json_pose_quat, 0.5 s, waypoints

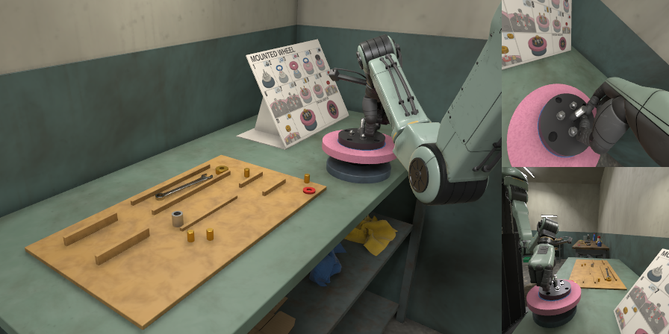R 595 -318 101, 1 -2 -100, 42 -91 2, 0, tips 23 42 129, 24 69 132, 8 54 77, -14 51 67. Base. Camera -116 556 493, 75 -52 -41, -57 -83 0
{"arm": {"position": [0.595, -0.318, 0.101], "rotation": [0.011, 0.976, 0.218, 0.001], "gripper": 0.000, "thumb": [0.023, 0.042, 0.129], "index": [0.024, 0.069, 0.132], "middle": [0.008, 0.054, 0.077], "ring": [-0.014, 0.051, 0.067]}, "base": [0.000, 0.000, 0.000]}

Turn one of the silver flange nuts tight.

{"arm": {"position": [0.598, -0.320, 0.102], "rotation": [0.009, 0.835, 0.551, 0.009], "gripper": 0.008, "thumb": [0.022, 0.038, 0.129], "index": [0.024, 0.075, 0.131], "middle": [0.008, 0.052, 0.085], "ring": [-0.014, 0.049, 0.075]}}
